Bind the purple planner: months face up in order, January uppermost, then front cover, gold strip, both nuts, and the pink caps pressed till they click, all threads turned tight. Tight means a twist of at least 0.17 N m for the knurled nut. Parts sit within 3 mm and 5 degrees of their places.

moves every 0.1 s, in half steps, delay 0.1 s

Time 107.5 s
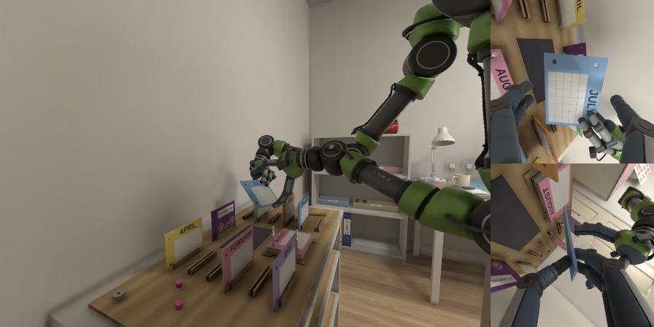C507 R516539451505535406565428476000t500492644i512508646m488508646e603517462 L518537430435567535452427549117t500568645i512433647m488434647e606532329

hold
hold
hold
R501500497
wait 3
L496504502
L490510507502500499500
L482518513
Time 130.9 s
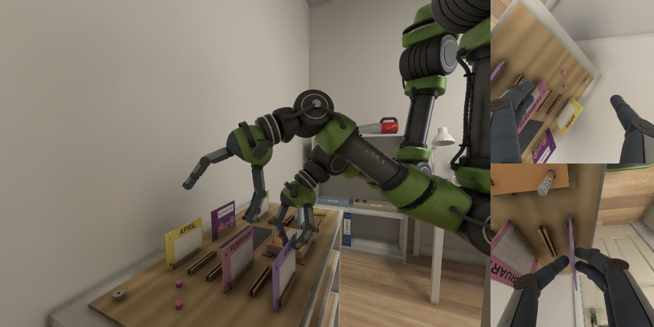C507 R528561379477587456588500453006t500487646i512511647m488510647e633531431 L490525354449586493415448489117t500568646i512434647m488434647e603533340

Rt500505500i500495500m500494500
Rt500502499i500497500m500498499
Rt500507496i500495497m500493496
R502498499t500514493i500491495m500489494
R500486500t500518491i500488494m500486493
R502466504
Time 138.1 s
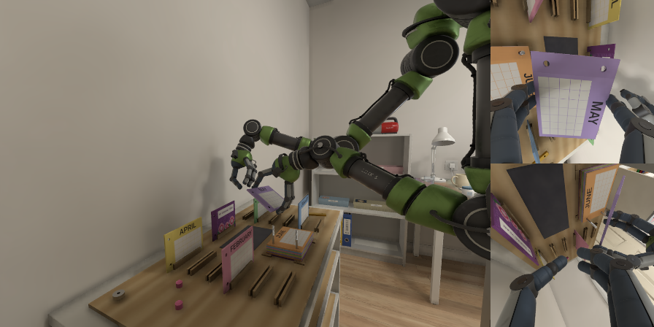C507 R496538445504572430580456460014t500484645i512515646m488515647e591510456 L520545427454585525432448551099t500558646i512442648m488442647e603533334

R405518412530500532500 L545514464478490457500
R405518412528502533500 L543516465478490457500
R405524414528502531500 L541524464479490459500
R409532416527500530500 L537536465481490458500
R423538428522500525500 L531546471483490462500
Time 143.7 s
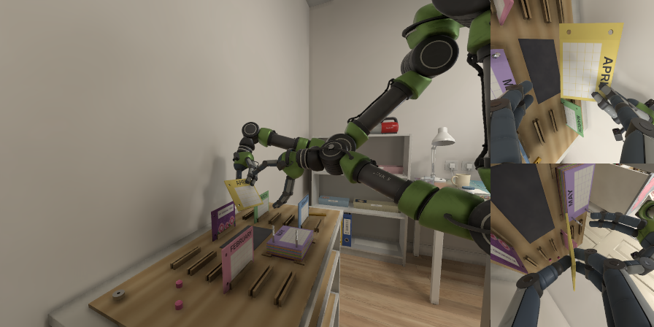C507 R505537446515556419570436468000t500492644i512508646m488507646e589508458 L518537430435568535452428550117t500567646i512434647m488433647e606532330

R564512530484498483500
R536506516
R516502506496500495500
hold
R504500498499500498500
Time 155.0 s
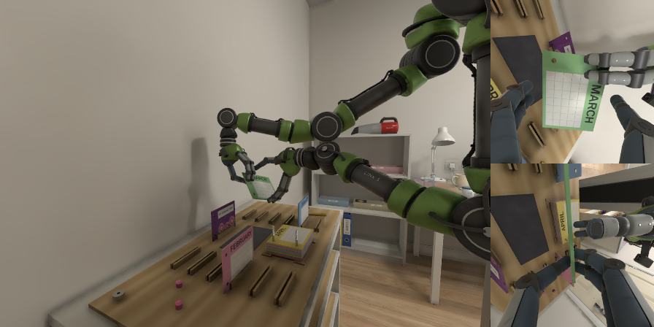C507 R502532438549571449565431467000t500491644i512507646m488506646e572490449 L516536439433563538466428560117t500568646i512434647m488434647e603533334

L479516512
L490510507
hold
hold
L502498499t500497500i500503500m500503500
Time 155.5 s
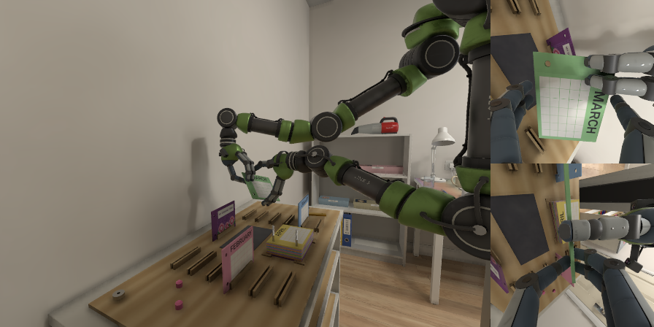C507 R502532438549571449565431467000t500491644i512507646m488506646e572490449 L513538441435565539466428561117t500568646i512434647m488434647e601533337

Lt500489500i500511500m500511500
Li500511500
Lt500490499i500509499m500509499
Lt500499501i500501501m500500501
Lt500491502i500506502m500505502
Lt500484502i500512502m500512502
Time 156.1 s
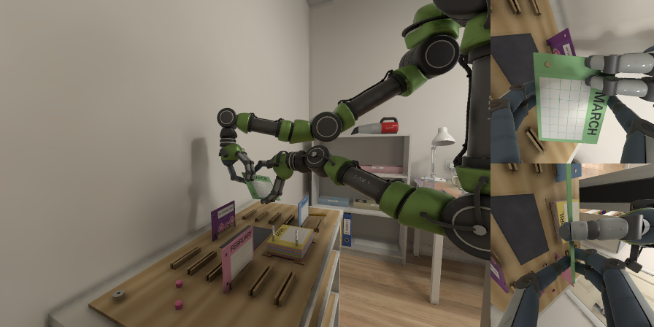C507 R502532438549571449565431467000t500491644i512507646m488506646e572489449 L513539441435565539466428561102t500560645i512441646m488441646e601533337

Rt500513494i500486493m500488495 Lt500484502i500513502
Rt500510496i500489495m500491496 Lt500482501i500516501m500515501
R503496501t500503499i500496499m500497499 Lm500515501
R501494502t500499500i500501500m500501500
R496488506502500504500t500498500i500502500m500502500
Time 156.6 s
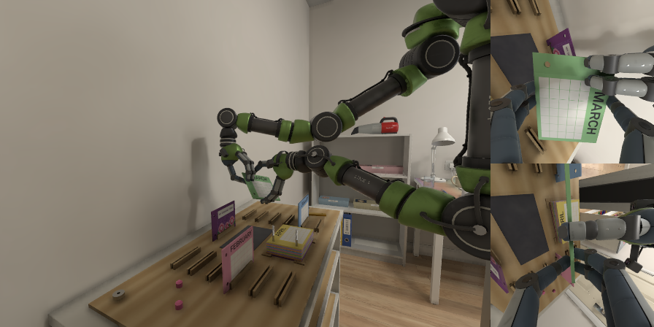C507 R502532438549571449565431467000t500490645i512508646m488507646e572490449 L513538441435565539466428561099t500558646i512442647m488442647e601533337

R489478514502500508500t500497500i500503500m500503500
R479460527502502514500t500496500i500504500m500504500 L506500495498498496500
R474450538503504521500t500496500i500505500m500506500 L513502490496496491500
R488464545503506530500i500504500m500505500 L521506479493492481500
R510490546503506536500t500498500i500503500m500504500 L528510470490488474500
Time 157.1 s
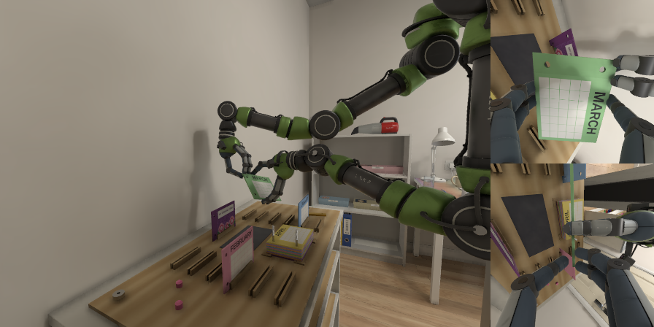C507 R498525443542576450570438465010t500486645i512513646m488512646e571488451 L514539440436567538463430562099t500558646i512442647m488442647e601533337

R535516543505506540500 L533512463489484466500
R546526543505506540500t500499501 L536514459487482462500
R551532540505506540500 L537514457486482460500
R550534541505506540500 L537514457486482460500
R549534539505506540500 L536516455484482461500
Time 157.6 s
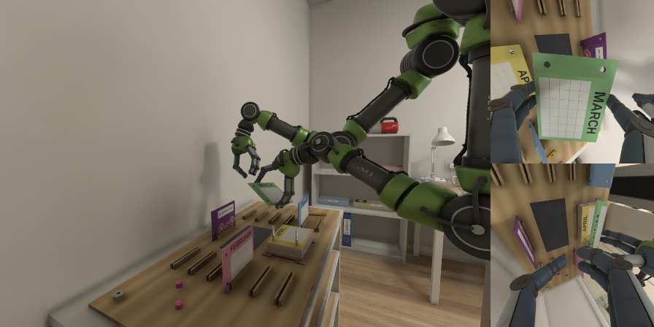C507 R504529452516586451583462460014t500484646i512515646m488515646e586506454 L521543431452584524440448561099t500558646i512442647m488442647e601533337

R549534539505506540500 L536516455484482461500
R548534537505506540500 L536516455484482461500
R548534537504506538500 L535518456486480460500
R544528533502506534500 L533532456486480460500
R537524527502506528500 L530548460486482460500
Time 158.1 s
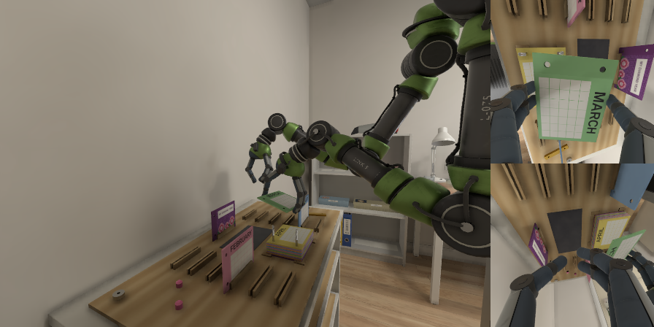C507 R514537461488588455589489455014t500484646i512515646m488515646e608522453 L529547421477597510420476555099t500558646i512442647m488442647e599534340

R524516518502504519500 L524556465486484465500
R513510509502502510500 L518556472488486470500
L511540482493492479500
R504500498501500502500 L506524489497496488500
R502498499 L502510495
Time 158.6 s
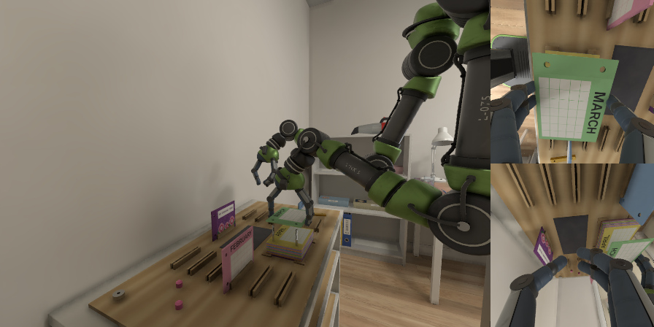C507 R517540464477587456588500453014t500484646i512515646m488515646e619527451 L533558415499600500412499548099t500558646i512442647m488442647e598534342

hold
hold
L502498499
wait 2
L501502497
L501506497
L501508497
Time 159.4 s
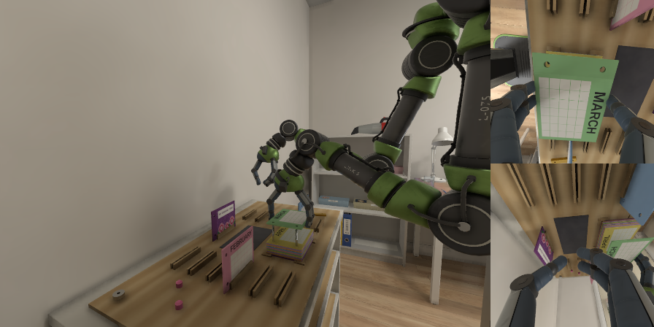C507 R517540464476587456588500453014t500484646i512515646m488515646e619527451 L533559415500600500412500548099t500558646i512442647m488442647e598534342

L501508497
L502510499
L502512499
L502510499
hold
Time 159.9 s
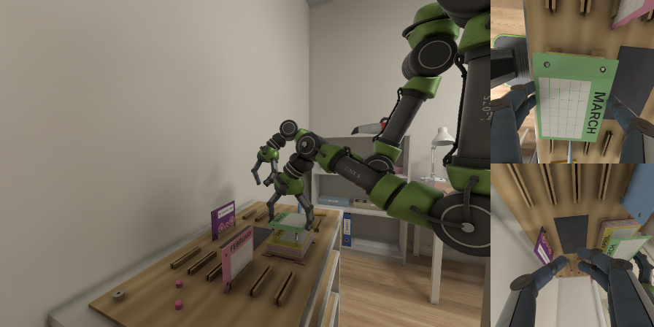C507 R517540464476587456588500453014t500484646i512515646m488515646e619527451 L533561414500600500412500548099t500558646i512442647m488442647e599534341

hold
hold
L502506499
L502516499
L502534499
L502546499
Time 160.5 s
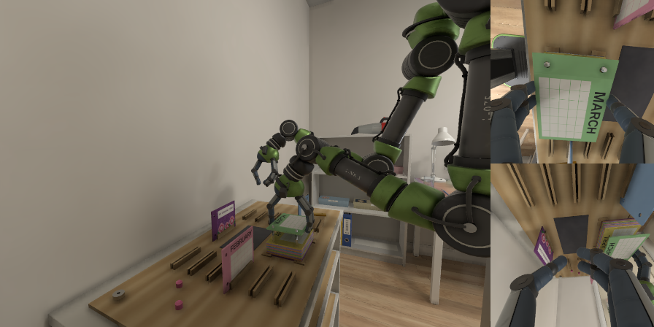C507 R517540464476587456588500453014t500484646i512515646m488515646e619527451 L533563414500600500412500548099t500558646i512442647m488442647e599534341

L502546499
L502536499t500487501i500511501m500511501
Lt500496501i500504501m500504501
Lt500501500i500499500m500499500
Lt500502500i500498500m500498500
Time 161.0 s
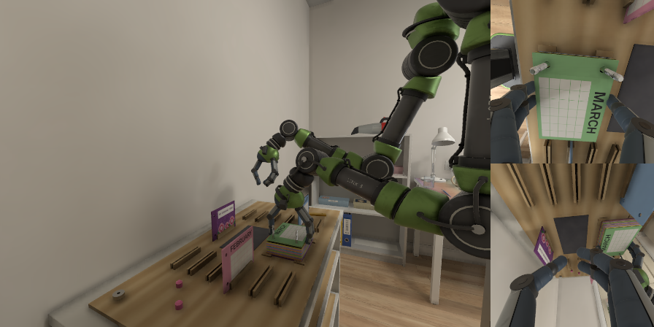C507 R517540464476587456588500453014t500484646i512515646m488515646e619527451 L533571414500600500412500548100t500559646i512441647m488442647e601533339

Lt500503500i500497500m500497500
Lt500504500i500496500m500496500
Lt500506500i500495500m500495500
hold
Li500497500
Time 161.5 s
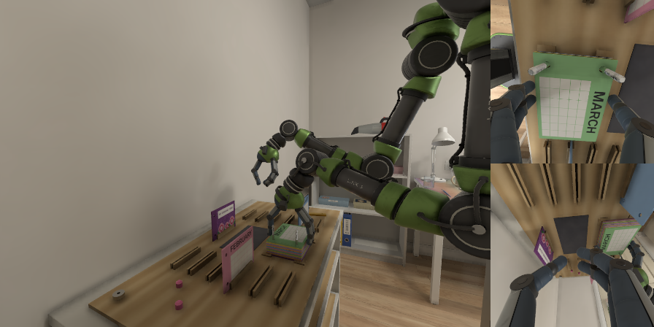C507 R517540464476587456588500453014t500484646i512515646m488515646e619527451 L533571414500600500412500548111t500564646i512436647m488436647e601533339

Lm500499500
hold
L502486499
R501500497 L499468498
R500500485 L497438499500496504500
R495502465 L492410497502490508500
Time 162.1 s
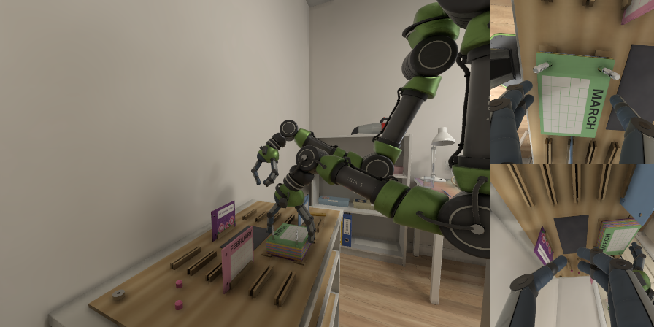C507 R517540464476587456588500453014t500484646i512515646m488515646e619527451 L533568414500600500412500548117t500567646i512433647m488434647e600533339

R488502431 L482392495502482514500
R482504403 L472384487504476523500
R477506378 L460392470504470527500
R477506368 L450406448504468529500
R474506362 L443430423505470524500
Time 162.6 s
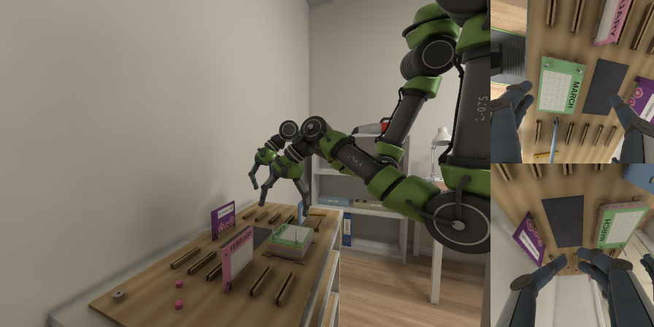C507 R514541447477587456588500453014t500484646i512515646m488515646e619528447 L527546411486599502407486533117t500567646i512433647m488434647e597534343

R474506362 L438450407504474523500
R474508362498500501500 L437462397503478521500
R474508362 L436468393501478522500
R475514364 L437468392501478522500
R476522370 L438468394503478521500
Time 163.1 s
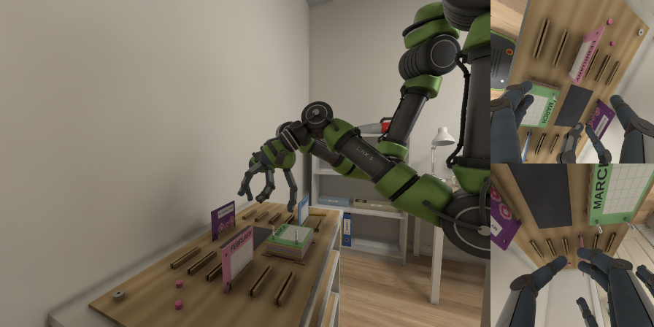C507 R508543417477587456588500453014t500484646i512515646m488515646e617527438 L513536391470595501406470515117t500567646i512433647m488434647e600533340

R480534388 L436468395504478522500
R483538411 L436468395504478522500
R491532442 L436468395503476521500
R497520469 L440468398501478522500
L445470409502480519500
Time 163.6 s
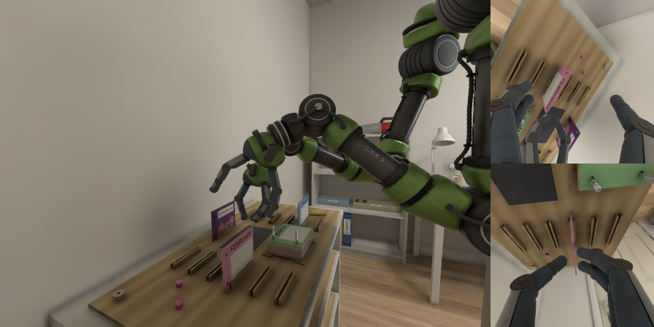C507 R503550396477587456588500453014t500484646i512515646m488515646e613525431 L498529368456590497410456498117t500567646i512433647m488434647e604533339

R501500497 L454476424501484517500
L470482450501488511500
L485490472
L495494489499496503500
hold
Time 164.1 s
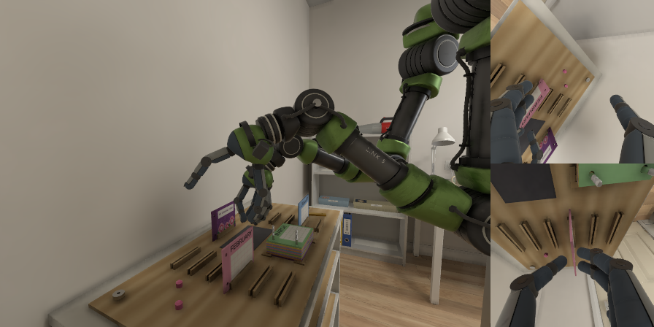C507 R503550396476587456588500453014t500484646i512515646m488515646e613525430 L490525355449586494415449490117t500567646i512433647m488434647e603533340

hold
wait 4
R503498503
hold
hold
hold
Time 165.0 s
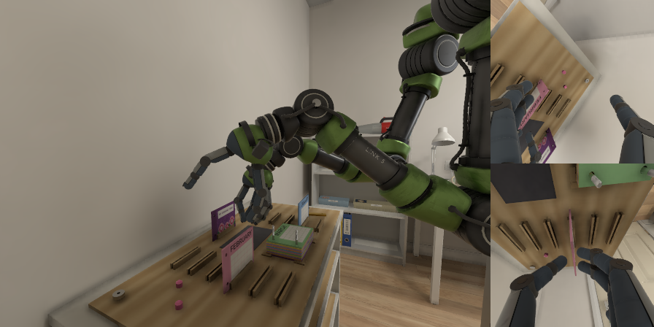C507 R503550396476587456588500453014t500484646i512515646m488515646e613525430 L490525354449586493415448489117t500567646i512433647m488434647e603533340

R501508497
R500520496
R498540490
R496552486t500505500i500496500m500496500
R496550486
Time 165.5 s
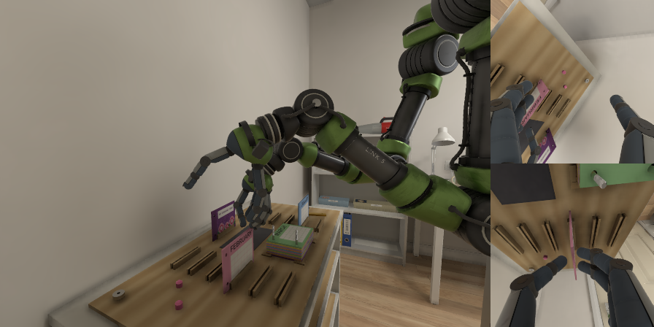C507 R503555395477587456588500453014t500484646i512515646m488515646e613525430 L490525354449586493415448489117t500567646i512433647m488434647e603533340

R498538490t500506500i500495500m500496500
R500522496500500500500t500506500i500495500m500495500
Rt500506500i500495500
Rt500505500i500495500m500495500
Rt500504498i500498499m500498499
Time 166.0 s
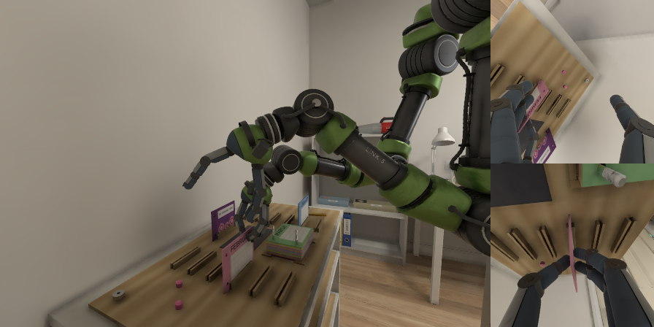C507 R502561393477587456588500453001t500492646i512509647m488510647e614525430 L490525354449586493415448489117t500567646i512433647m488434647e603533340

Rt500510495i500493497m500493497
R503498501t500515491i500488494m500489494 L503500503
R503484501t500516491i500487494m500487494 L511500515499504503500
R503466503t500516491i500486494m500487494 L519500533500510504500
R507438516496500495500t500516492 L535500563497520508500
R518418536488500488500 L546500591497528512500
R530408561480500481500 L558502612498534514500
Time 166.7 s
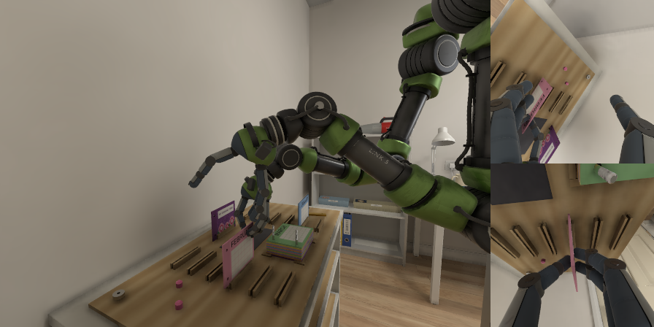C507 R502557394477587456588499453000t500493645i512509646m488509646e613525430 L492525359447584495416446494117t500567646i512433647m488434647e606533339

R539414581474500472500 L560502622498538514500
R541428595471500469500 L565502627498538514500
R539442603469500466500 L563502627496540515500
R532462608467500467500 L563504627497540517500
R525478612467500467500 L562504626497540517500
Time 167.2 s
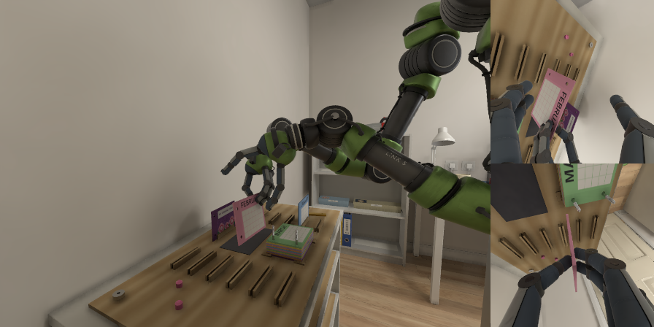C507 R510540410493580440585474455000t500493645i512509646m488509646e609524437 L504526385438578508423438517117t500567646i512433647m488434647e613532330

R520496616467500467500 L562504626498540514500
R517502618469500466500 L560506626498538514500
R517508618469500466500 L549520625498538514500
R515508614469500466500 L536538622498536514500
R514508603471500471500 L517552604499532512500
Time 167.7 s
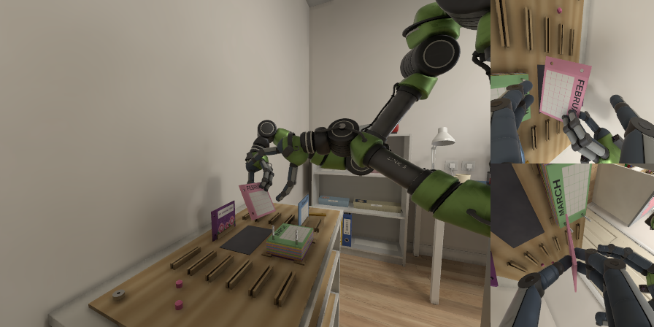C507 R514538434511563423575444465000t500493645i512509646m488509646e601519451 L516527412434571524439431539117t500567646i512433647m488434647e609532326

R512504585478500475500 L503554584500526509500
R511502557486500484500 L498542554501518506500
R507500530491500491500 L500524529
R504500509 L501508511501504502500
hold
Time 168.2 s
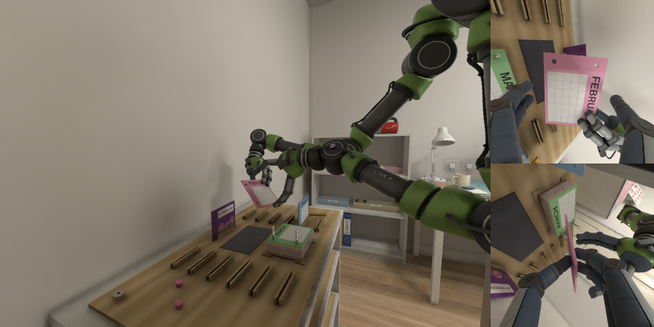C507 R517539451520547414564427475000t500493645i512509646m488509646e596512461 L518537430435567535452427549117t500567646i512433647m488434647e606532329

hold
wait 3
R502498499
hold
Rt500515493i500486493m500486494
hold
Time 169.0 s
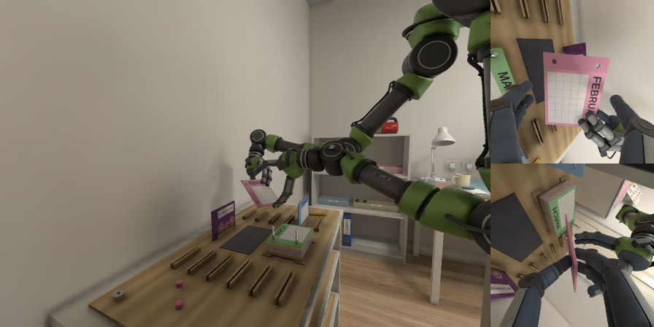C507 R517539451520546414563427475000t500493645i512509646m488509646e596512462 L518537430435567535452427549117t500567646i512433647m488434647e606532329

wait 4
R501498497
hold
hold
hold
L494508505499498498500
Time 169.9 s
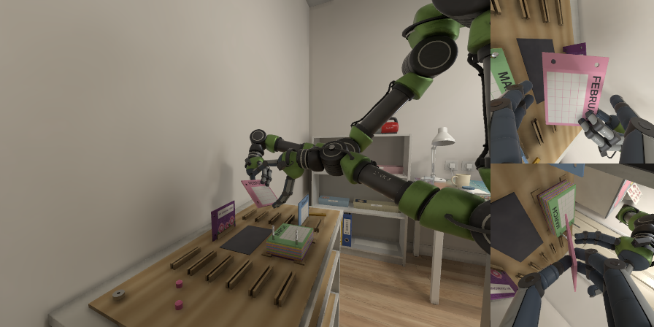C507 R516539451520546414563427475000t500493645i512508646m488509646e596512462 L518537430435567535452427549117t500567646i512433647m488434647e606532329

L483516512499496498500
L474524516
L474524516
L483518510
hold
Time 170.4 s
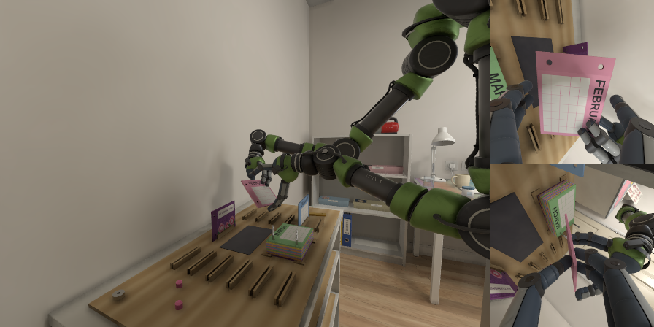C507 R516539451520546414563427475000t500493645i512508646m488509646e596512462 L514541433435568534451428549117t500567646i512433647m488434647e604533333

hold
Lt500497500i500503500m500503500
Lt500489500i500511500m500511500
hold
Li500506500m500505500
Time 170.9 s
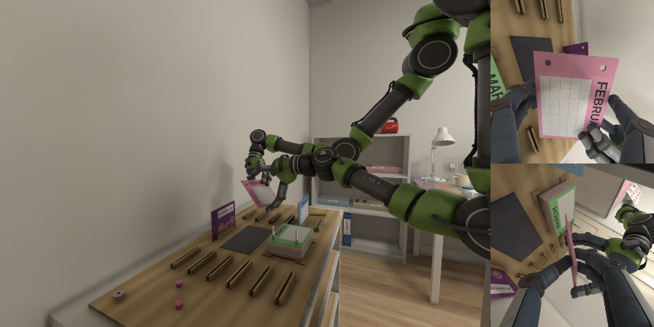C507 R516539451520546414563427475000t500493645i512508646m488509646e596512462 L513542433435568534451428549104t500561646i512440647m488440647e603533334

Lt500498501i500501501m500501501
Lt500490502i500506502m500507502
Lt500483502i500513502m500513502
hold
Rt500511495i500489495m500489495 Lt500483501i500514501m500514501
R501498502t500504499i500496499m500496499 Lt500483501
R502496504502500499500t500499500i500501500m500501500
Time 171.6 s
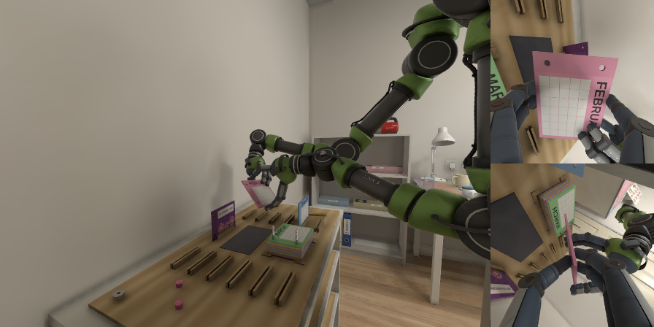C507 R516539451520546414563427475000t500493645i512508646m488509646e596512462 L513542433435568534451428549100t500558646i512441648m488442648e603533334

R500492509504498500500t500498500i500502500m500502500 Li500514501
R497488517510498502500t500497499i500503499m500503499 L502500499500498500500
R494478531520496506500t500496499i500504499m500504499 L506500495498498496500
R494472545530494508500t500493500i500506500m500505500 L511502491495496489500
R503476545535490510500i500504500m500503500 L522504481493496479500
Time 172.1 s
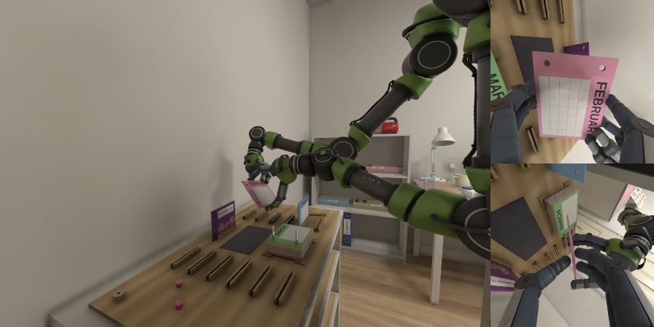C507 R515537455521553418565430471007t500488645i512512646m488513646e594511462 L513542433435569533449429548100t500558646i512441647m488441648e603533334

R514488540540488510500i500502501 L530508473488494470500
R528504531543488511500 L538512467485492463500
R534508526543488511500 L541512464483492457500
R537512523543490511500 L542514463482490456500
R538512520543488511500 L542514463482490456500
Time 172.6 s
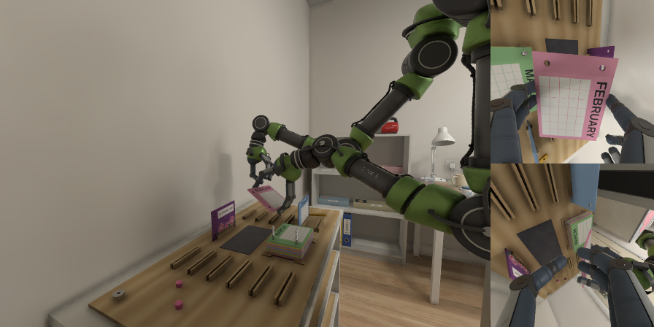C507 R519537464521577439573446458015t500483645i512516647m488515646e596512461 L520545427453585523431448551100t500558646i512441647m488441648e603533335

R543514511543488511500 L542514463483490457500
R548512500543488511500 L541516464483490457500
R558514482543490511500 L538526463483490457500
R566514466543490511500 L537538465483492457500
R573514453543488511500 L530548469484492461500
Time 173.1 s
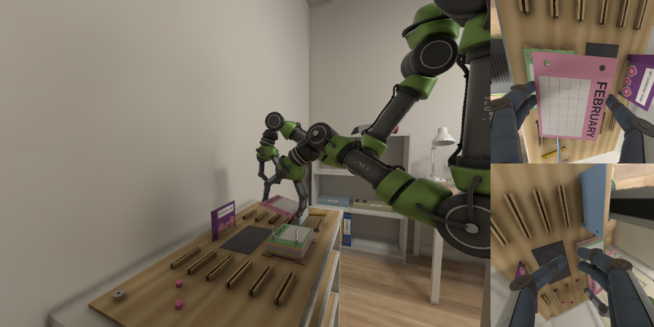C507 R529540465517593468581468450015t500483645i512516647m488515646e606521453 L529550418481598508416480550100t500558646i512441647m488441648e600533339

R576516445542488509500 L524550476487494466500
R577520443542488509500 L515538484490494478500
R573528443540490510500 L507522492
R563536449535490510500
R547544459530492508500 L502502499499500498500
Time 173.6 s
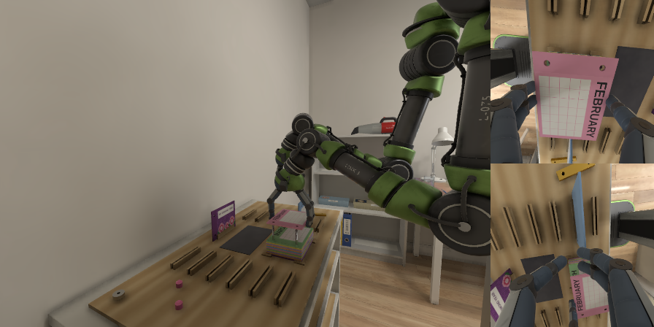C507 R544545454510599500586491450015t500483645i512516647m488515646e626530441 L534558414500600500412500547100t500558646i512441647m488441648e598534342

R530536473520494506500 L502500499
R515524484512498503500
hold
hold
R504500498
